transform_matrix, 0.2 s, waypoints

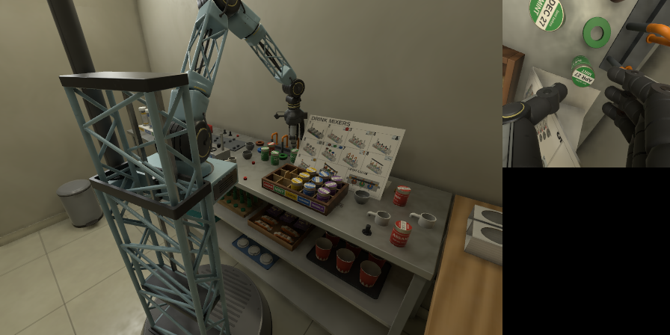R 682 -168 933, 14 -5 -99, 98 18 13, 55, tips 0 -40 176, 30 38 178, 0 38 178, -30 38 178. Base. Camera -435 -510 1367, 78 43 -46, 47 -88 -3
matrix: -0.167 0.976 0.137 0.682 0.983 0.175 -0.047 -0.168 -0.070 0.127 -0.989 0.933; gripper: 0.055; thumb: 0.000 -0.040 0.176; index: 0.030 0.038 0.178; middle: 0.000 0.038 0.178; ring: -0.030 0.038 0.178
base: 0.000 0.000 0.000

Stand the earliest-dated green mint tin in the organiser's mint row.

matrix: -0.202 0.970 0.139 0.682 0.977 0.209 -0.042 -0.169 -0.070 0.127 -0.989 0.925
